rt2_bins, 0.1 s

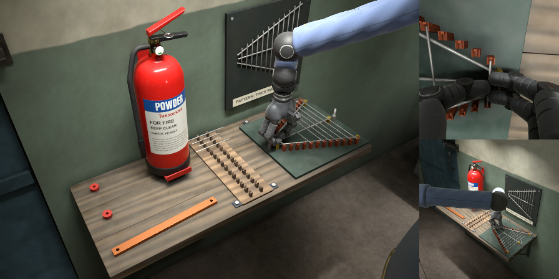R 502 -752 36, -1 0 -100, 58 81 0, 0, tips 0 -10 158, 15 9 159, -15 9 159. Base. Camera 289 333 925, 31 -71 -63, -92 -39 -2

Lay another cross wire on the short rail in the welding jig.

0 128 128 128 128 128 128 251 128 128 128 128 128 128 128 128 128 128 128 128
